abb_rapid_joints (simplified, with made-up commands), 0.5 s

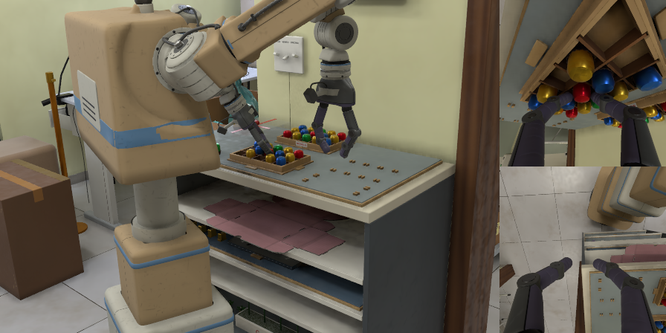R joints 131 38 -118 127 -70 24 71, 316 -260 183, 0 0 -100, -26 96 0, 30, tips 0 -24 146, 0 23 146. L joints 96 41 -120 129 -45 -40 49, 397 196 47, 50 -22 -84, 41 91 0, 27, tips 0 20 145, 0 -23 146. Torso joints 552. Base. Camera -338 -1240 550, 40 86 -32, 90 -44 -4
T_ROB_R: MoveAbsJ [130.9,38.1,-117.7,127.5,-70.1,23.7,70.6], v10, fine, tool0;
T_ROB_R: g_MoveTo 30.2;
T_ROB_R: Set_thumb [0.0,-23.7,145.8];
T_ROB_R: Set_index [0.0,23.1,146.4];
T_ROB_L: MoveAbsJ [95.8,41.5,-119.7,128.6,-45.2,-40.2,49.1], v10, fine, tool0;
T_ROB_L: g_MoveTo 26.5;
T_ROB_L: Set_thumb [0.0,20.5,145.5];
T_ROB_L: Set_index [0.0,-22.6,146.3];
Set_torso [552.2];
Set_base [0.0,0.0,0.0];

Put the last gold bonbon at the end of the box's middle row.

T_ROB_R: MoveAbsJ [131.0,38.1,-117.7,127.5,-70.1,23.7,70.7], v10, fine, tool0;
T_ROB_R: g_MoveTo 30.4;
T_ROB_R: Set_thumb [0.0,-23.1,145.7];
T_ROB_R: Set_index [0.0,22.7,146.4];
T_ROB_L: MoveAbsJ [103.9,45.0,-117.4,131.5,-52.0,-31.2,53.2], v100, fine, tool0;
T_ROB_L: g_MoveTo 30.2;
T_ROB_L: Set_thumb [0.0,23.7,146.4];
T_ROB_L: Set_index [0.0,-22.6,146.4];
